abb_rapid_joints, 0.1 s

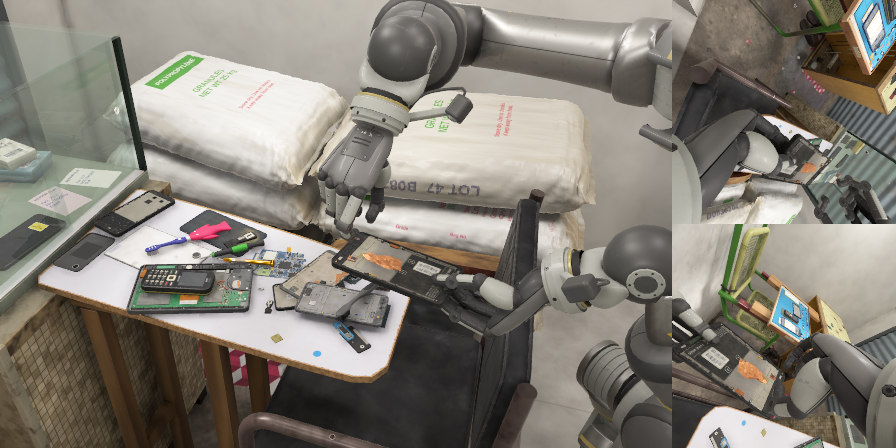R joints 112 72 -63 117 81 -66 15, 673 -256 248, 2 1 -100, 87 50 2, 14, tips 14 21 90, 15 58 92, 5 36 61, -8 34 53, -18 34 47. L joints 60 -5 -44 122 12 -83 172, 624 -167 212, 54 -84 6, -19 -5 98, 0, tips 13 -33 104, 17 -47 106, 3 -45 105, -11 -42 102, -23 -41 92. Torso joints 97. Camera 958 218 644, -39 -72 -57, -88 47 0
T_ROB_R: MoveAbsJ [112.2,72.1,-62.7,117.4,81.5,-66.2,15.5], vmax, fine, tool0;
T_ROB_R: g_MoveTo 13.6;
T_ROB_R: Set_thumb [14.1,21.0,90.4];
T_ROB_R: Set_index [14.6,58.0,91.9];
T_ROB_R: Set_middle [5.2,36.3,60.6];
T_ROB_R: Set_ring [-8.1,34.5,52.9];
T_ROB_R: Set_little [-18.3,33.7,47.3];
T_ROB_L: MoveAbsJ [60.2,-4.7,-43.7,122.4,12.4,-83.2,172.4], vmax, fine, tool0;
T_ROB_L: g_MoveTo 0.3;
T_ROB_L: Set_thumb [12.8,-32.7,104.4];
T_ROB_L: Set_index [17.4,-46.6,105.8];
T_ROB_L: Set_middle [3.3,-44.7,104.9];
T_ROB_L: Set_ring [-11.1,-41.6,102.0];
T_ROB_L: Set_little [-23.0,-41.4,92.1];
Set_torso [96.8];

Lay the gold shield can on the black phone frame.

T_ROB_R: MoveAbsJ [113.5,73.6,-65.5,113.6,77.9,-65.2,20.1], vmax, fine, tool0;
T_ROB_R: Set_thumb [14.2,21.1,90.4];
T_ROB_R: Set_index [14.6,57.3,91.9];
T_ROB_R: Set_middle [5.2,36.4,62.1];
T_ROB_R: Set_ring [-8.1,34.4,54.6];
T_ROB_R: Set_little [-18.3,33.7,48.3];
T_ROB_L: MoveAbsJ [60.2,-4.8,-43.7,122.4,12.4,-83.3,172.4], vmax, fine, tool0;
T_ROB_L: Set_thumb [13.6,-51.8,96.3];
T_ROB_L: Set_index [16.6,-32.9,100.0];
T_ROB_L: Set_middle [3.6,-40.8,102.9];
T_ROB_L: Set_ring [-10.3,-38.4,100.6];
T_ROB_L: Set_little [-23.0,-42.0,92.1];
